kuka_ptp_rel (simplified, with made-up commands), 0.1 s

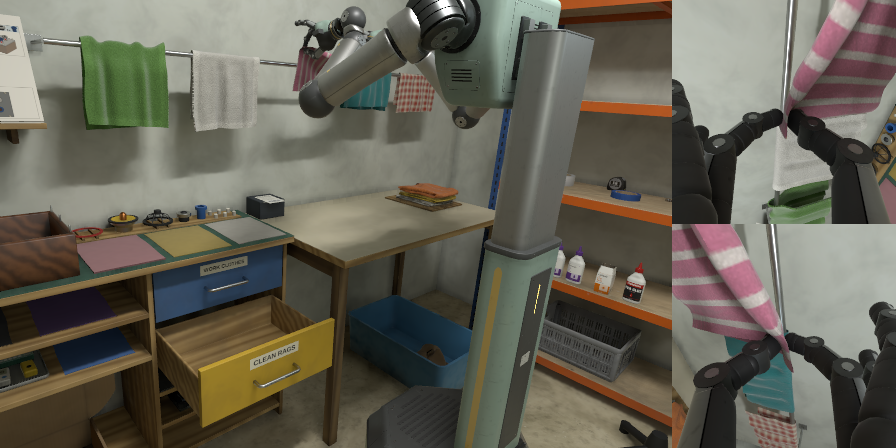R joints 43 19 -27 120 -7 -85 40, 692 -142 1416, 96 -1 -29, 29 -1 96, 0, tips 0 -11 144, 23 78 145, 0 7 146, -23 78 145. L joints 51 21 -46 116 38 -87 12, 695 107 1414, 95 0 -30, -30 1 -95, 1, tips 0 11 144, 23 -88 141, 0 -8 146, -23 -78 145. Torso joints 933. Base. Camera -597 1118 1286, 70 -65 -29, -67 -74 6

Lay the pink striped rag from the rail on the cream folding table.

R: PTP_REL {A1 -0.36, A2 1.36, A3 -1.04, A4 0.99, A5 0.49, A6 0.17, A7 1.07}
L: PTP_REL {A1 0.35, A2 1.49, A3 -1.85, A4 0.98, A5 0.64, A6 0.12, A7 1.43}
L: GRIP(0.5)
